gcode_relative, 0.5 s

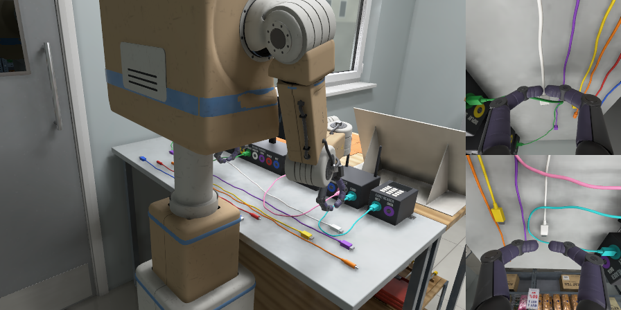R 353 -199 864, 0 -25 -97, 100 0 0, 14, tips 0 -16 130, 0 15 131. L 353 291 851, 0 27 -96, -100 0 0, 1, tips 0 10 130, 0 -8 131. Base. Camera -464 -690 1373, 61 70 -36, 76 -65 2

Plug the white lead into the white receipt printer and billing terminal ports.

T1 G91 G1 X0.0 Y1.5 Z0.4 A-0.2 B0.0 C0.0 S14.3
T2 G91 G1 X0.0 Y1.5 Z-0.5 A-0.2 B0.0 C0.0 S0.0
M100 (base) 0.0 91.6 0.0
